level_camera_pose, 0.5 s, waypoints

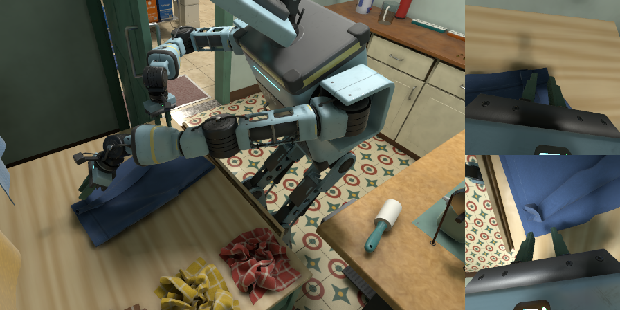R -238 735 957, 4 100 -5, -72 0 -69, 33. L -434 745 619, -63 74 -24, -36 0 93, 22. Base. Camera 974, 3 68 74, 100 -4 0
R441684489504600495428500431033 L392686405437574476464500593022 B500500500

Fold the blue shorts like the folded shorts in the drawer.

R442683489504600496427500431049 L394685406437574479468500595067
